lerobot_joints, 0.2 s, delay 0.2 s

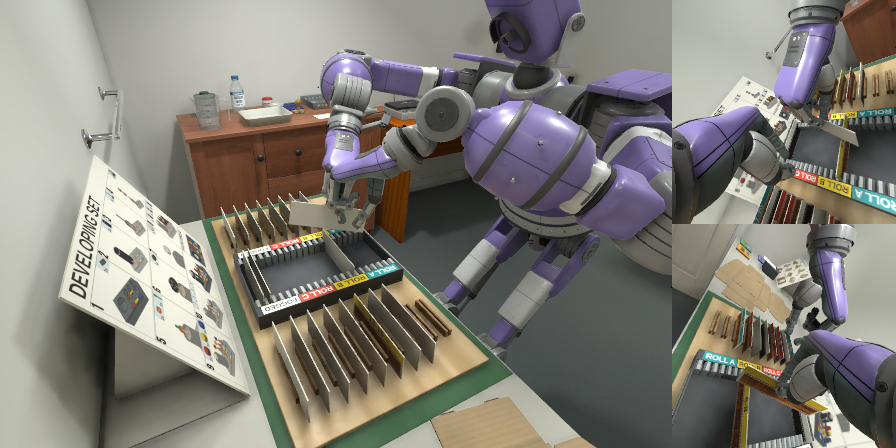R joints 130 36 -95 103 83 -46 7, 555 3 1019, 22 2 -98, 45 89 12, 0, tips 15 41 124, 17 53 125, 7 45 63, -10 42 56. L joints 111 44 -65 103 75 -68 8, 578 91 1046, 16 -1 -99, -68 73 -12, 3, tips 15 -34 124, 16 -60 126, 7 -43 74, -10 -40 66. Torso joints 393. Base. Camera 824 536 1348, -38 -76 -52, -90 44 0
{"right_j1.pos": 129.8, "right_j2.pos": 36.3, "right_j3.pos": -95.4, "right_j4.pos": 103.4, "right_j5.pos": 83.3, "right_j6.pos": -46.0, "right_j7.pos": 6.5, "right_grip.pos": 0, "right_thumb_x.pos": 14.9, "right_thumb_y.pos": 40.9, "right_thumb_z.pos": 123.6, "right_index_x.pos": 16.7, "right_index_y.pos": 52.8, "right_index_z.pos": 124.9, "right_middle_x.pos": 6.6, "right_middle_y.pos": 44.9, "right_middle_z.pos": 63.1, "right_ring_x.pos": -9.9, "right_ring_y.pos": 42.3, "right_ring_z.pos": 56.3, "left_j1.pos": 110.8, "left_j2.pos": 44.1, "left_j3.pos": -65.2, "left_j4.pos": 102.7, "left_j5.pos": 75.2, "left_j6.pos": -67.5, "left_j7.pos": 8.4, "left_grip.pos": 3, "left_thumb_x.pos": 15.4, "left_thumb_y.pos": -34.0, "left_thumb_z.pos": 124.1, "left_index_x.pos": 15.8, "left_index_y.pos": -59.7, "left_index_z.pos": 125.6, "left_middle_x.pos": 6.6, "left_middle_y.pos": -43.4, "left_middle_z.pos": 73.8, "left_ring_x.pos": -9.8, "left_ring_y.pos": -40.4, "left_ring_z.pos": 65.8, "t1.pos": 393.0, "forward.pos": 0.0, "left.pos": 0.0, "turn_left.pos": 0.0}

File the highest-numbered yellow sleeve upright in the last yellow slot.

{"right_j1.pos": 129.7, "right_j2.pos": 34.3, "right_j3.pos": -96.7, "right_j4.pos": 105.2, "right_j5.pos": 68.6, "right_j6.pos": -49.9, "right_j7.pos": 34.3, "right_grip.pos": 0, "right_thumb_x.pos": 15.9, "right_thumb_y.pos": 51.5, "right_thumb_z.pos": 119.9, "right_index_x.pos": 18.3, "right_index_y.pos": 43.3, "right_index_z.pos": 121.1, "right_middle_x.pos": 6.6, "right_middle_y.pos": 45.0, "right_middle_z.pos": 63.1, "right_ring_x.pos": -9.9, "right_ring_y.pos": 41.5, "right_ring_z.pos": 56.8, "left_j1.pos": 106.7, "left_j2.pos": 51.0, "left_j3.pos": -66.6, "left_j4.pos": 111.6, "left_j5.pos": 65.0, "left_j6.pos": -70.3, "left_j7.pos": 28.7, "left_grip.pos": 3, "left_thumb_x.pos": 15.6, "left_thumb_y.pos": -33.3, "left_thumb_z.pos": 124.1, "left_index_x.pos": 15.7, "left_index_y.pos": -59.1, "left_index_z.pos": 125.7, "left_middle_x.pos": 6.6, "left_middle_y.pos": -43.4, "left_middle_z.pos": 73.9, "left_ring_x.pos": -9.8, "left_ring_y.pos": -40.4, "left_ring_z.pos": 65.9, "t1.pos": 393.6, "forward.pos": 0.0, "left.pos": 0.0, "turn_left.pos": 0.0}
